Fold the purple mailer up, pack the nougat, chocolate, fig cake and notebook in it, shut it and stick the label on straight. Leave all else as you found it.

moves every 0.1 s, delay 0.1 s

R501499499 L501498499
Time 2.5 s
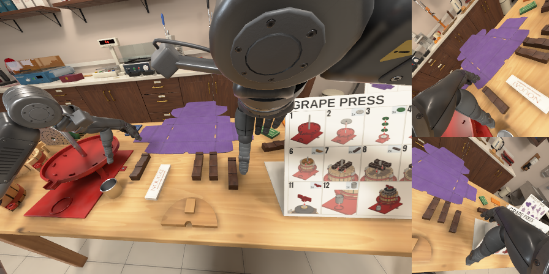C537 R513546304500600500538500592096t515488623i521606624m504606625r487607622l472604602e578509256 L421568339500600500462500408096t515512623i521394624m504394625r487393622l472396602e366565272 E523523

R501497498 L500497498
R500493498e498496499 L500492498e500496499
R500487497501500500500e497490498 L500487498501500500500e499490498
R500481497e497484496 L500481498e499481496
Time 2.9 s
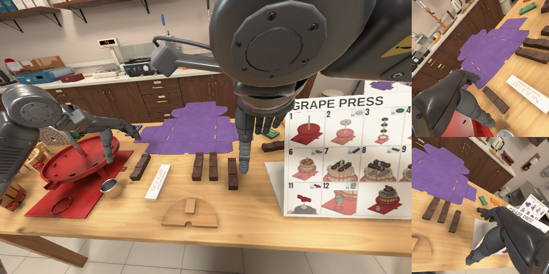C536 R513545305500600500538500592096t515488623i521606624m504606625r487607622l472604602e578509256 L421568340500600500461500408096t515512623i521394624m504394625r487393622l472396602e367565273 E523523

R500478497e497480494 L500478497e498475494
R500475497e496476492 L500474497e497468493
R501472498e495475492 L501471498e496464494
R501469499501500500500e495474492 L501469499e496463494
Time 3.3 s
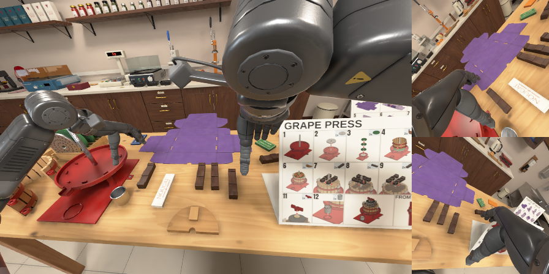C533 R516548311500600500539500592096t515488623i521606624m504606625r487607622l472604602e580513260 L424571346500600501461501408096t515512623i521394624m504394625r487393622l472396602e369568279 E523523

R501471499e495475492 L501470500501500500500e496464494
R500477499e495478494 L501476500e497470493
R501480499e496479495 L501479499e497471493
R501477499e495477494 L501476499e497468493
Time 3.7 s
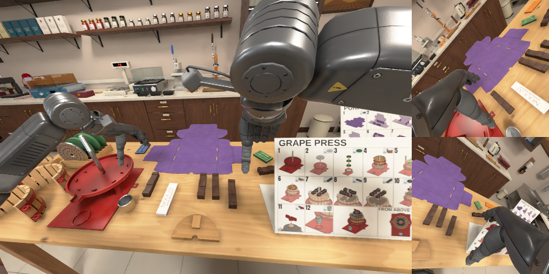C530 R519549318500600501539499592096t515488623i521606624m504606625r487607622l472604602e582514263 L428572354500600501461501408096t515512623i521394624m504394625r487393622l472396602e370563283 E523523

R501477499e496477494 L501477499e497469493
R501478499500500500500e496478495 L501478499e497468493
R501477499e496477495 L501476499e497466493
R501478499e496478495 L501477499e497465493
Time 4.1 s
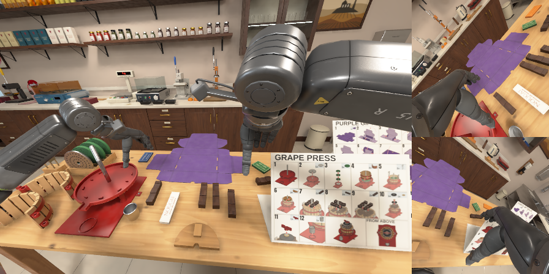C528 R522551324500600501539499592096t515488623i521606624m504606625r487607622l472604602e583516265 L431574359500600501460501408096t515512623i521394624m504394625r487393622l472396602e371559286 E523523

R501478499e496479496 L501478499e497468494
R501478500e496479496 L501478500e498466494
R501480500e496479497 L501479500e498468494
R501480499e497479497 L500478499500500500500e498467494
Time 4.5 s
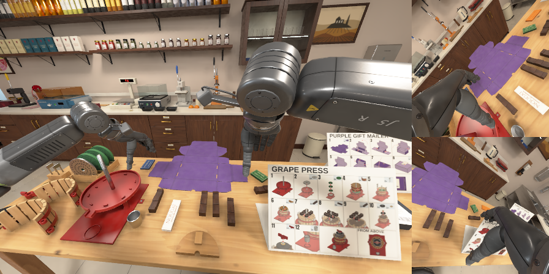C526 R524553328500600501539499592096t515488623i521606624m504606625r487607622l472604602e584517268 L432575364500600501460501408096t515512623i521394624m504394625r487393622l472396602e372555288 E523523

R501478499e497478497 L501478499e499466495
R501477500e497478497 L501477500e499464495
R501478500e497478498 L501478500e499466495
R501476500499500500500e497477498 L501475500e500464495
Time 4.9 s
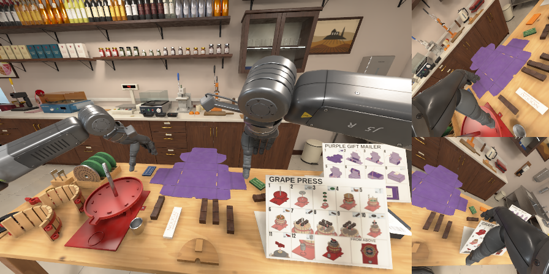C525 R525554331500600501539499592096t515488623i521606624m504606625r487607622l472604602e585519270 L434577367500600501460501408096t515512623i521394624m504394625r487393622l472396602e373550289 E523523

R501476499e497477498 L501475500e500466496
R501478499e498479499 L501478499499500500500e500469497
R502479499e498479499 L501479499e500471498
R502478500e498478499 L502478500e500471498
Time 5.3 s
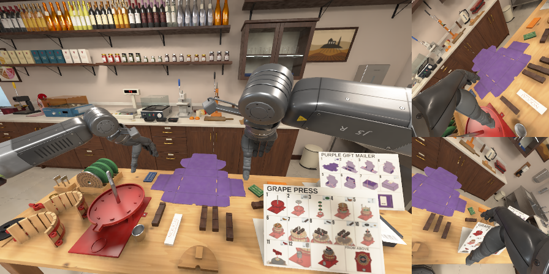C524 R526555334501600500539500592096t515488623i521606624m504606625r487607622l472604602e585520271 L435578370500600500460500408096t515512623i521394624m504394625r487393622l472396602e375546290 E523523

R501480500e499479500 L501479500e500474498
R501484500e499481501 L501483499e499478498
R501489499e500487501 L501488499e499485499
R501494499 L501494499
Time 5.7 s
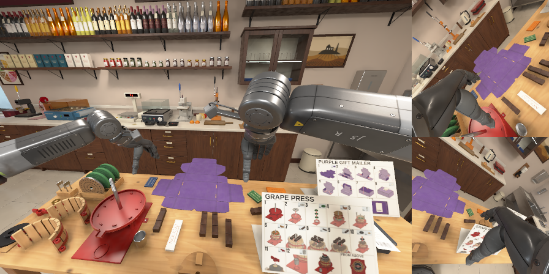C523 R527557335501600500539500592096t515488623i521606624m504606625r487607622l472604602e585521272 L436580371500600500460500408096t515512623i521394624m504394625r487393622l472396602e375546291 E523523

R501497499500500501500
L501498499
hold
hold
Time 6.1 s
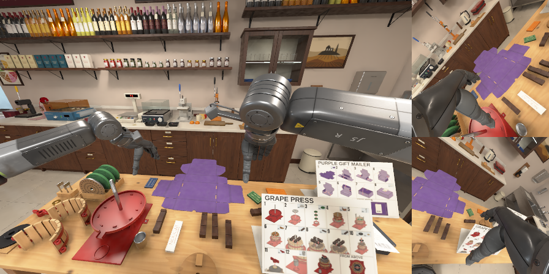C523 R527557335500600500539500592096t515488623i521606624m504606625r487607622l472604602e586521272 L436580371500600500460500408096t515512623i521394624m504394625r487393622l472396602e375545291 E523523

hold
E490512
E468539
E442571
E424594
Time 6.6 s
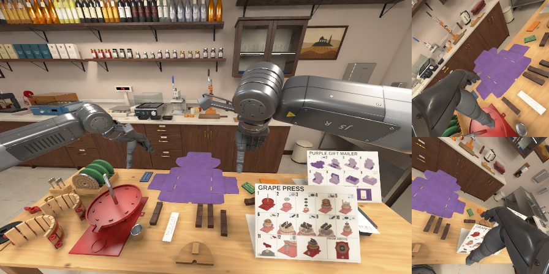C531 R516554339500600500530500596096t515488623i521606624m504606625r487607622l472604602e581518282 L421577364500600500470500405096t515512623i521394624m504394625r487393622l472396602e369542278 E517530

E422597
E438577
hold
hold
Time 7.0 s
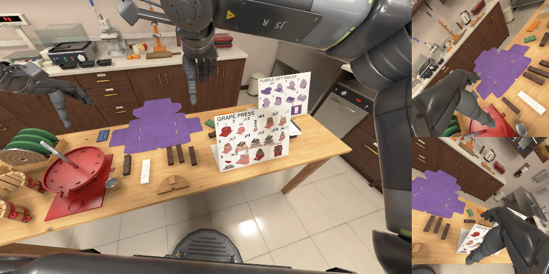C551 R484548343500600500502500600096t515488623i521606624m504606625r487607622l472604602e563512307 L386570342500600500498500400096t515512623i521394624m504394625r487393622l472396602e361536244 E501550

hold
hold
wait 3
R501499498
R499501497499500502500
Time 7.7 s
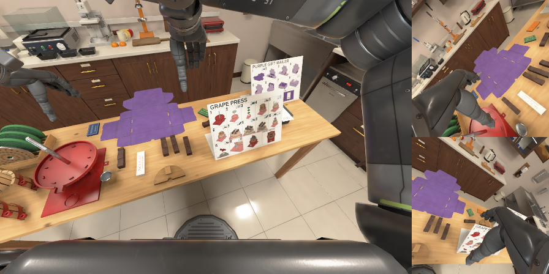C552 R482547343500600500500500600096t515488623i521606624m504606625r487607622l472604602e561511309 L384570340500600500500500400096t515512623i521394624m504394625r487393622l472396602e360535242 E500552

R496504495496500506500
R492507492493500511500e505508504
R488508488489501516500e508510504
R484509483486502520500e510513505
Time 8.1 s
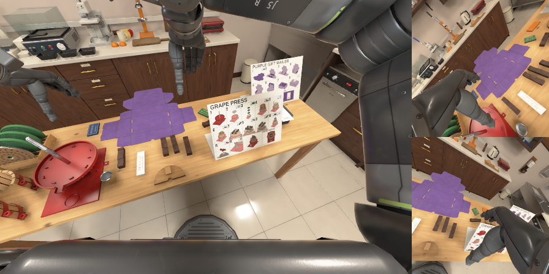C552 R478550340487599491499509600096t515488623i521606624m504606625r487607622l472604602e563514310 L384570340500600500500500400096t515512623i521394624m504394625r487393622l472396602e360535242 E500552

R481508478481503525500e513519507
R479504474477505529500e516522507
R478499471472507532500e518527507
R479491469467509534500e520530506
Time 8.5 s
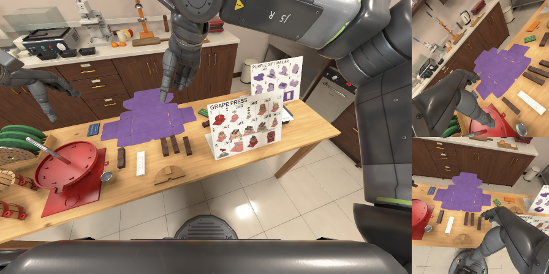C552 R469552331456584469498533594096t515488623i521606624m504606625r487607622l472604602e568520312 L384570340500600500500500400096t515512623i521394624m504394625r487393622l472396602e360535242 E500552

R482481469462512536500e523532504
R487471472456514538500e525535502
R494461478451515538500e527539500
R503453487445516538500e528541497
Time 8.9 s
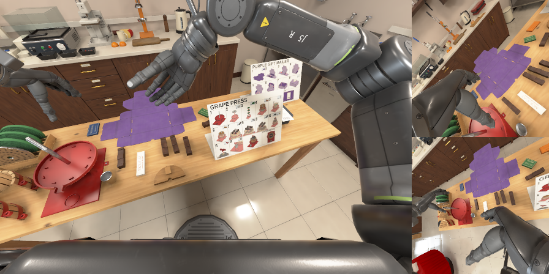C552 R460539318416518449481578559096t515488623i521606624m504606625r487607622l472604602e580536314 L384570340500600500500500400096t515512623i521394624m504394625r487393622l472396602e360535242 E500552

R514449499440517537500e530541493
R526450511435516536500e531542489
R537454523433515535500
R546463534431513534500
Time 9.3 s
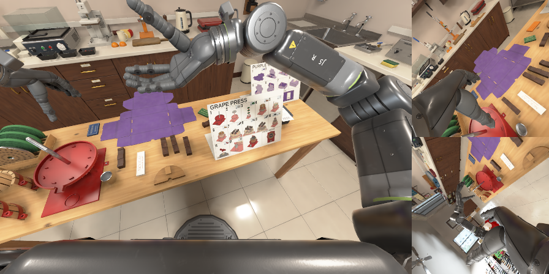C552 R466519321416450480449586501096t515488623i521606624m504606625r487607622l472604602e589548311 L384570340500600500500500400096t515512623i521394624m504394625r487393622l472396602e360536242 E500552

R554476543430511534500
R560490549429510534500
R563505550430509534500
R565520548432509534500
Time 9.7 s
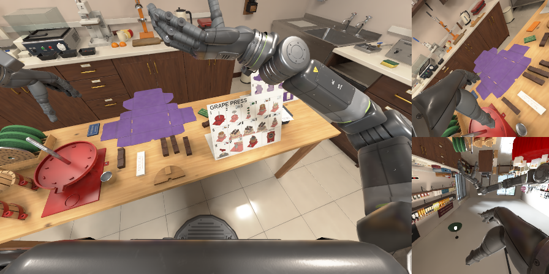C552 R489511342448435554417527452096t515488623i521606624m504606625r487607622l472604602e600563303 L384570340500600500500500400096t515512623i521394624m504394625r487393622l472396602e360536242 E500552

R563534543436508534500
R561545535439509533500e522523469
R557553527442510532500e522517469
R553558517446511531500e521512469
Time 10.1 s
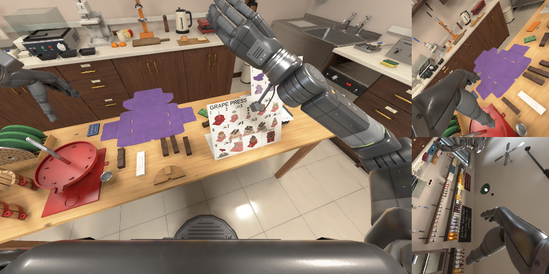C552 R514527359476488596418450473096t515488623i521606624m504606625r487607622l472604602e610574291 L384570340500600500500500400096t515512623i521394624m504394625r487393622l472396602e360536242 E500552

R548561508450512529500e518511470
R542559500455513525500
R537556494460514522500
R532551489465514519500
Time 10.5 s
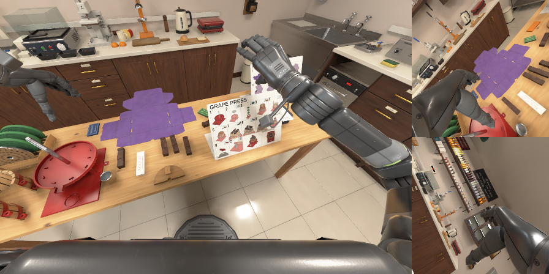C552 R534556362486550585448423537096t515488623i521606624m504606625r487607622l472604602e619578276 L384570340500600500500500400096t515512623i521394624m504394625r487393622l472396602e360535242 E500552

R527545486469513516500
R522538485474512513500
R518530485479510510500
R514524487484508507500
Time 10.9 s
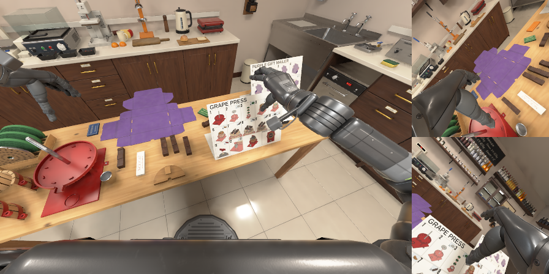C552 R543573355485576564471435570096t515488623i521606624m504606625r487607622l472604602e623578269 L384570340500600500500500400096t515512623i521394624m504394625r487393622l472396602e360535242 E500552

R510517490488506505500
R506510494493504503500
hold
hold
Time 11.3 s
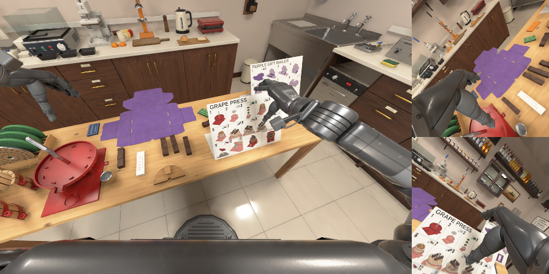C552 R546579352485582556479442579096t515488623i521606624m504606625r487607622l472604602e624577267 L384570340500600500500500400096t515512623i521394624m504394625r487393622l472396602e360535242 E500552

hold
hold
hold
R501499500
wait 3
L502501500501501500500
L504505501502502499500e499505499
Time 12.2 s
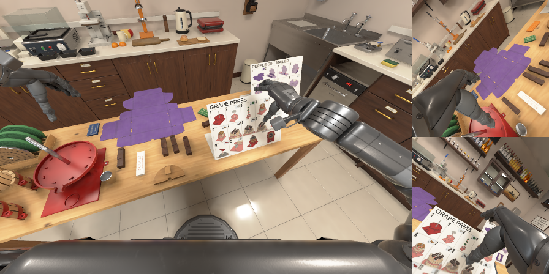C552 R546578352485582556479442579096t515488623i521606624m504606625r487607622l472604602e624577267 L384570340500600500500500400096t515512623i521394624m504394625r487393622l472396602e360535242 E500552

L508511502503504498500e498511498
L513515504505506497500e497517497
L520519506507508496500e497525500
R501499500 L528520508509510495500e497529502
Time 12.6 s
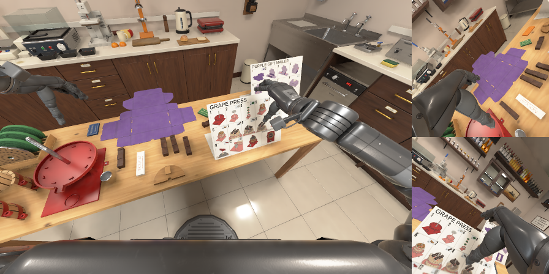C552 R546579352485582556479442579096t515488623i521606624m504606625r487607622l472604602e624577267 L387575341503600505493505400096t515512623i521394624m504394625r487393622l472396602e359540242 E500552

L539521509510513495500e498533506
L550517511512516494500e499534511
L560515511513518494500e502533516
L569509509514519493500e504531520
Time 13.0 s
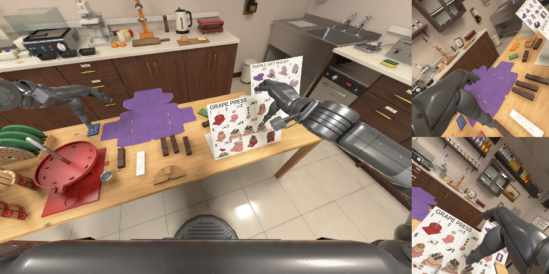C552 R546579352485582556479442579096t515488623i521606624m504606625r487607622l472604602e624577267 L407584346515597520473523407096t515512623i521394624m504394625r487393622l472396602e359556246 E500552

L575503506514521493500e506528525
L577498501514522494500e507523527
L576494497515521495500e509519529
L570491492514519495500e509514527
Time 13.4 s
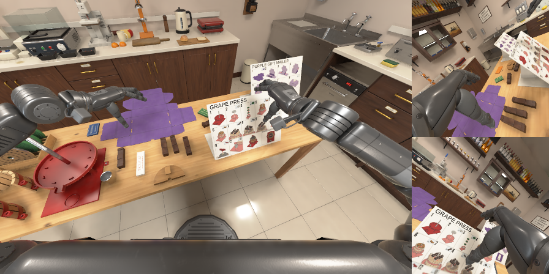C552 R546579352485582556479442579096t515488623i521606624m504606625r487607622l472604602e624577267 L438583348530590532451543425096t515512623i521394624m504394625r487393622l472396602e361566256 E500552

L562490488512518495500e509509525
L551490487510516496500e508506521
L538492488508512497500e507505516
L525494491505508498500e505503511
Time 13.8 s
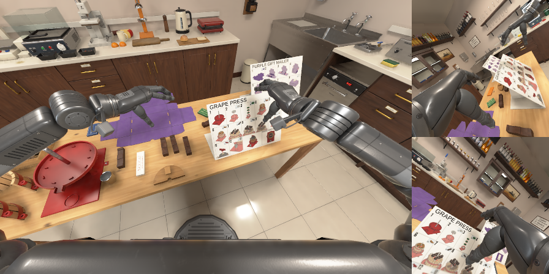C552 R546579352485582556479442579096t515488623i521606624m504606625r487607622l472604602e624577267 L458580344541584536439555442096t515512623i521394624m504394625r487393622l472396602e364569264 E500552

L512497495e502500506
L504498498
hold
hold
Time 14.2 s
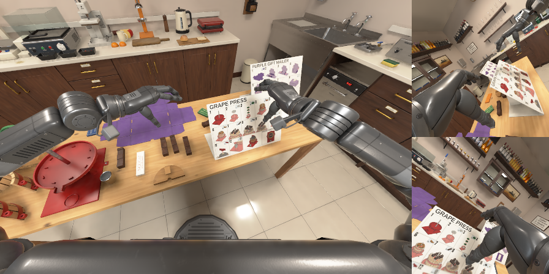C552 R546578352485582556479443579096t515488623i521606624m504606625r487607622l472604602e624577267 L463579342544582537437557447096t515512623i521394624m504394625r487393622l472396602e365569267 E500552

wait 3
B500499500
B500496501
B501492501
B501488502
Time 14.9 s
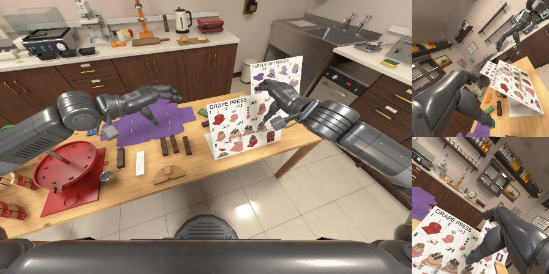C552 R546578352485582556479442579096t515488623i521606624m504606625r487607622l472604602e625577267 L463579342544582537437557447096t515512623i521394624m504394625r487393622l472396602e366569267 E500552

B502483503
B502479504
B503475504
B503471504
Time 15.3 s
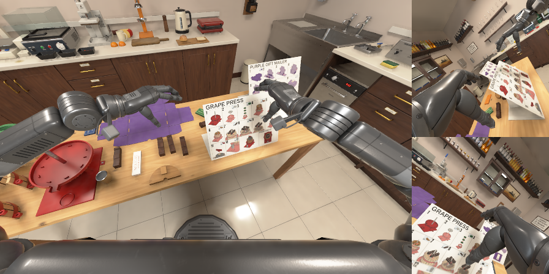C552 R546578352485582556479442579096t515488623i521606624m504606625r487607622l472604602e624577267 L463579342544582537437557447096t515512623i521394624m504394625r487393622l472396602e366569267 E500552

B503467505
B503464506
B504460507
B504456507
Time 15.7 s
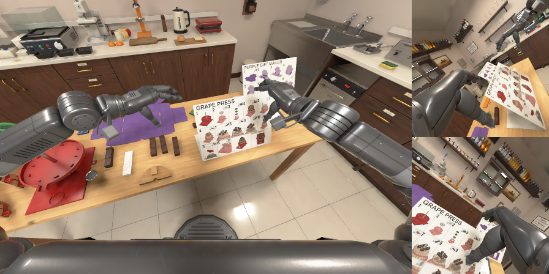C552 R546578352485582556479443579096t515488623i521606624m504606625r487607622l472604602e624577267 L463579342544582537437557447096t515512623i521394624m504394625r487393622l472396602e366569267 E500552

B505453507
B505450508
B505447509
B505444509
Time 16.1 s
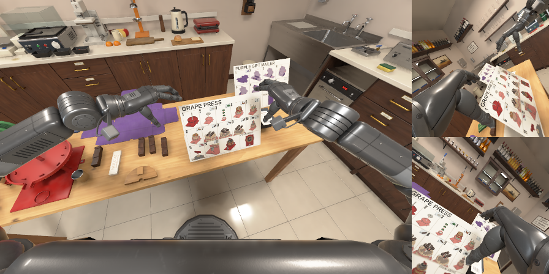C552 R546578352485582556479442579096t515488623i521606624m504606625r487607622l472604602e627577268 L463579342544582537437557447096t515512623i521394624m504394625r487393622l472396602e368569266 E500552

B506441509
B506439510
B507436511
B507435511
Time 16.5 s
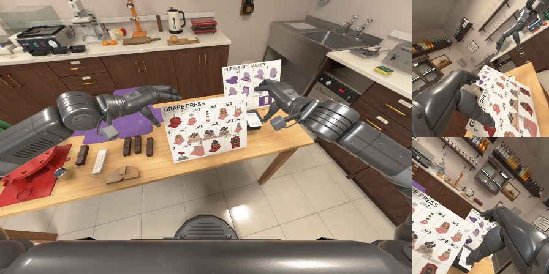C552 R546578352485582556479442579096t515488623i521606624m504606625r487607622l472604602e624577267 L463578342544582537437557447096t515512623i521394624m504394625r487393622l472396602e365569267 E500552

B507434510
B506432511
B507430511
B507431511
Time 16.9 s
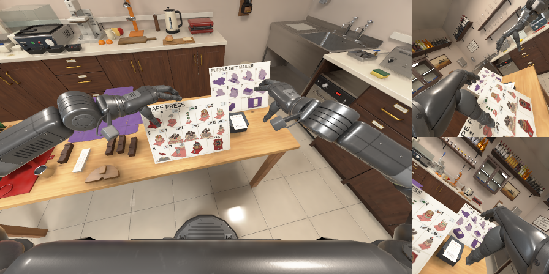C552 R546578352485582556479443579096t515488623i521606624m504606625r487607622l472604602e628577268 L463579342544582537437557447096t515512623i521394624m504394625r487393622l472396602e369569266 E500552

B507430511
B507429512
B508429512
B508429512
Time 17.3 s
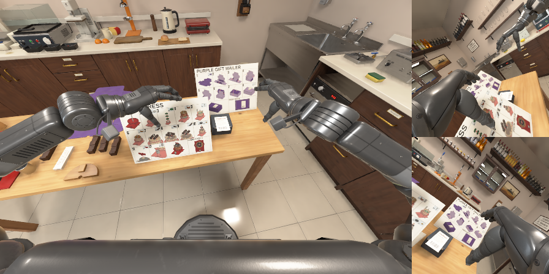C552 R546578352485582556479442579096t515488623i521606624m504606625r487607622l472604602e627577268 L463578342544582537437557447096t515512623i521394624m504394625r487393622l472396602e369569267 E500552

B507429511
B507430511
B507432511
B507433511
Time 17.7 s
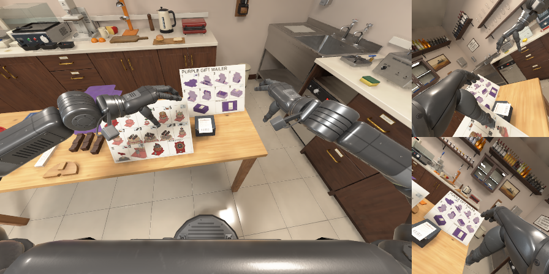C552 R546578352485582556479442579096t515488623i521606624m504606625r487607622l472604602e623577267 L463578342544582537437557447096t515512623i521394624m504394625r487393622l472396602e365569267 E500552

B506434511
B506435511
B506437510
B507439510
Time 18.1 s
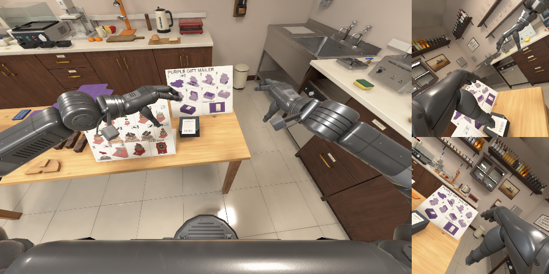C552 R546578352485582556479442579096t515488623i521606624m504606625r487607622l472604602e627577268 L463578342544582537437557447096t515512623i521394624m504394625r487393622l472396602e368569267 E500552

B506442509
B506445509
B505447509
B505450508
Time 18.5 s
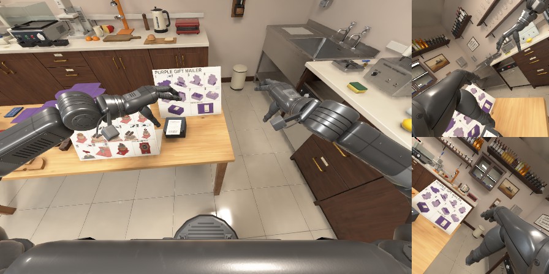C552 R546578352485582556479442579096t515488623i521606624m504606625r487607622l472604602e623577267 L463578342544582537437557447096t515512623i521394624m504394625r487393622l472396602e365569266 E500552

B505453507
B505456507
B504460507
B503464506
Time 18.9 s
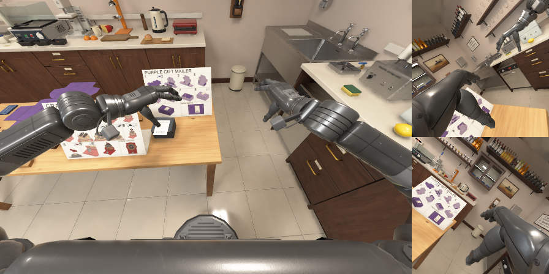C552 R546578352485582556479442579096t515488623i521606624m504606625r487607622l472604602e625577268 L463578342544582537437557447096t515512623i521394624m504394625r487393622l472396602e366569266 E500552

B503467505
B503471505
B502476504
B502480503
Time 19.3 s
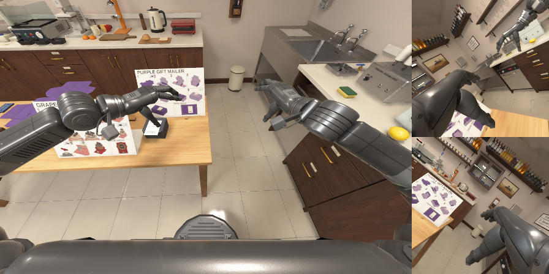C552 R546578352485582556479442579096t515488623i521606624m504606625r487607622l472604602e624577267 L463578342544582537437557447096t515512623i521394624m504394625r487393622l472396602e366569267 E500552

B501483502
B501487502
B501492502
hold
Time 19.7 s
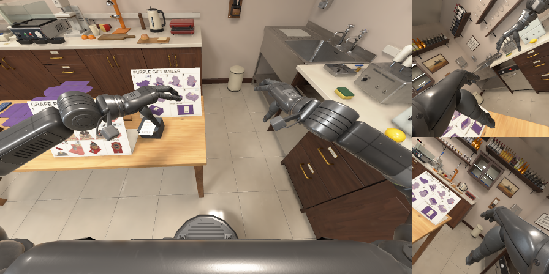C552 R546578352485582556479442579096t515488623i521606624m504606625r487607622l472604602e623577267 L463578342544582537437557447096t515512623i521394624m504394625r487393622l472396602e365569267 E500552

hold
hold
hold
hold
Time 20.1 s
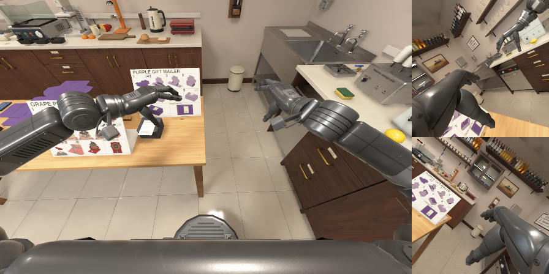C552 R546578352485582556479442579096t515488623i521606624m504606625r487607622l472604602e624577267 L463579342544582537437557447096t515512623i521394624m504394625r487393622l472396602e365569267 E500552

hold
hold
B501497503
B502492508
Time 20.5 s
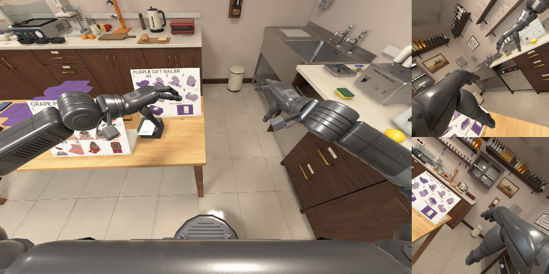C552 R546578352485582556479442579096t515488623i521606624m504606625r487607622l472604602e624577267 L463578342544582537437557447096t515512623i521394624m504394625r487393622l472396602e365569266 E500552

B503487514
B504482519
B506478523
B508474527
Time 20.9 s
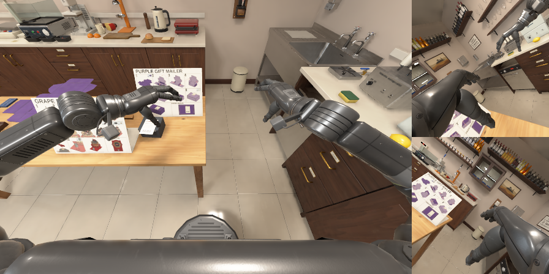C552 R546578352485582556479442579096t515488623i521606624m504606625r487607622l472604602e625577267 L463579342544582537437557447096t515512623i521394624m504394625r487393622l472396602e366569267 E500552

B509470531
B510466536
B511462541
B512458545
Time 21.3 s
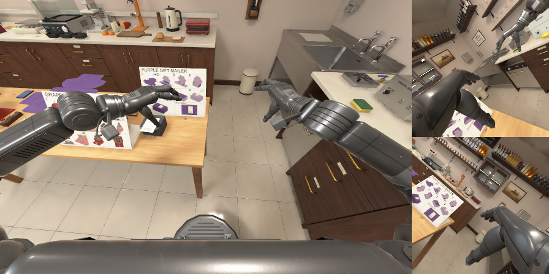C552 R546578352485582556479442579096t515488623i521606624m504606625r487607622l472604602e626577270 L463578342544582537437557447096t515512623i521394624m504394625r487393622l472396602e367569265 E500552

B513454548
B514451551
B516448555
B517444559
